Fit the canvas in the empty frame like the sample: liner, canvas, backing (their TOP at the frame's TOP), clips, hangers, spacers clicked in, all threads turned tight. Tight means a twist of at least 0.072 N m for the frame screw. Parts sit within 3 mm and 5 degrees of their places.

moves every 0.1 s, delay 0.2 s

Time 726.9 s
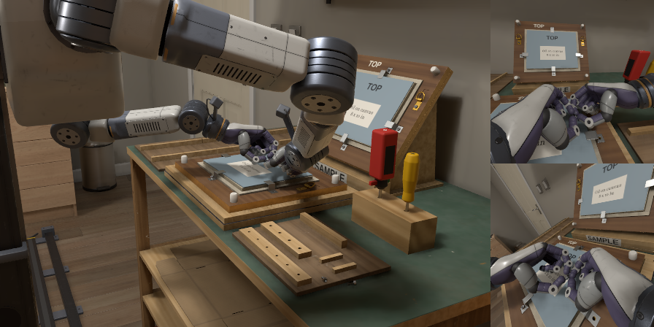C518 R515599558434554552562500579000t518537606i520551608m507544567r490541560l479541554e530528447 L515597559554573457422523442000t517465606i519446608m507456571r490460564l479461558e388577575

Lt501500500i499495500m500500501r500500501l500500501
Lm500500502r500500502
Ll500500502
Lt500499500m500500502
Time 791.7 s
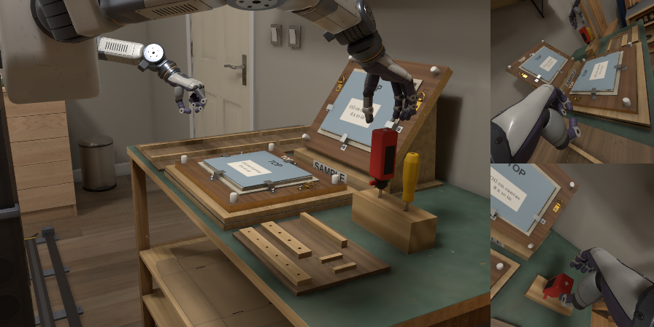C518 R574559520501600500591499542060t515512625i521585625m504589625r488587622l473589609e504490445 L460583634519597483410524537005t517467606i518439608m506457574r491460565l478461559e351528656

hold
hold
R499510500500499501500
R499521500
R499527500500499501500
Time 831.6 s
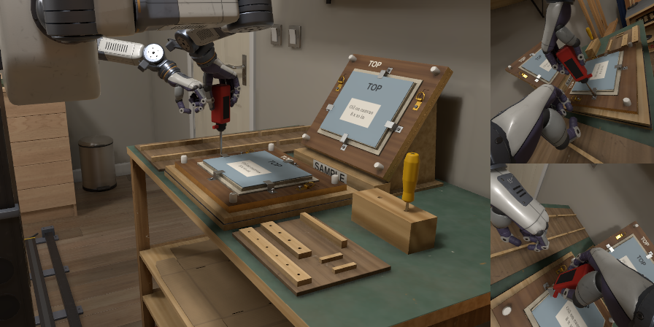C518 R480571610503600495562502579035t516521624i522572625m505572625r487571621l473568610e501503520 L460583634519597483410524537005t517467606i518439608m506457574r491460565l478461559e350528657

hold
hold
hold
R500496500
R500493500
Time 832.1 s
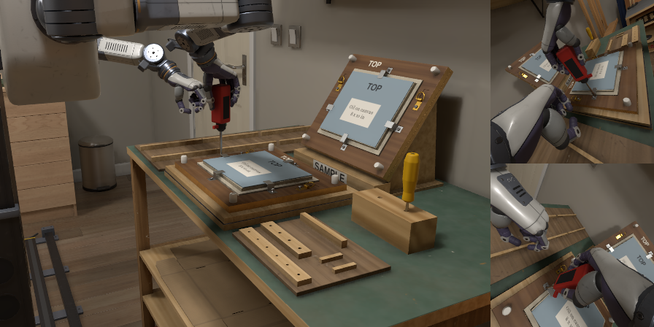C518 R481571610503600495562502579035t516521624i522572625m505572625r487571621l473568610e501503520 L460583634519597483410524537005t517467606i518439608m506457574r491460565l478461559e350528657

R500492501
R500494503t502547478m500488496r501491497
R501496505
R502498506
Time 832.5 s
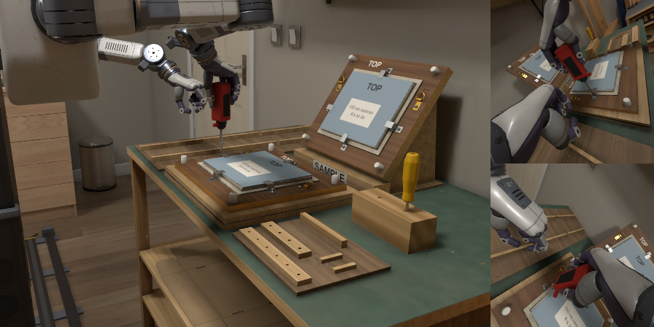C518 R481569610503600495562502579035t516521624i522572625m505572625r487571621l473568610e501502520 L460584634519597483410524537005t517467606i518439608m506457574r491460565l478461559e350528657

R501500504
R499502501
R499503499
R500502499
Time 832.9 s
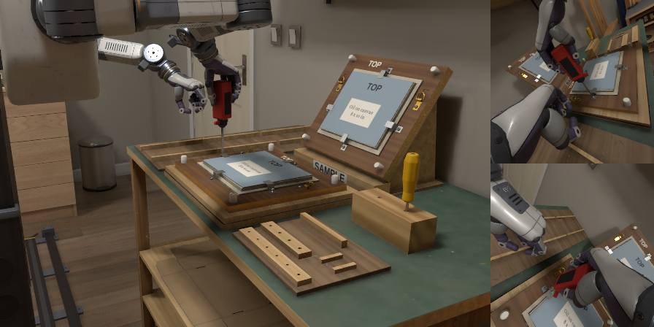C518 R481568612503600495562502579035t516521624i522571625m504572625r488571621l473568610e501502521 L460584634519597483410524537005t517467606i518439608m506457574r491460565l478461559e350528657

R500501500
hold
hold
hold
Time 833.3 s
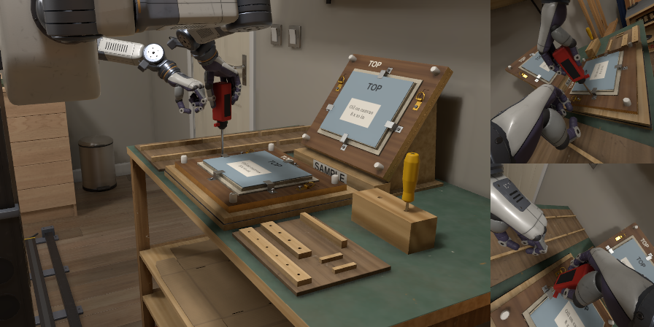C518 R481570612503600495562502579035t516521624i522571625m504572625r488571621l473568610e501503521 L460583634519597483410524537005t517467606i518439608m506457574r491460565l478461559e350528657

hold
R500500500
R500502500
R500503500
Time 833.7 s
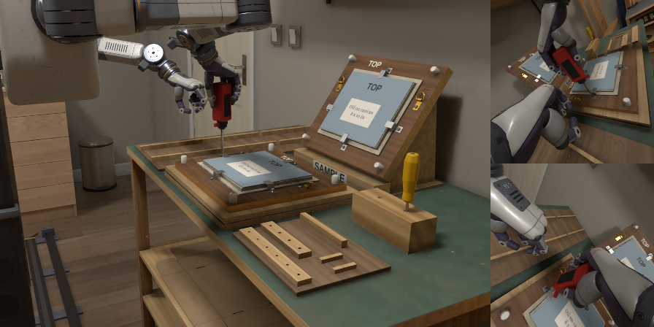C518 R481570612503600495562502579035t516521624i522571625m504572625r488571621l473568610e501503521 L460583634519597483410524537005t517467606i518439608m506457574r491460565l478461559e350528657

R500504499
hold
hold
hold
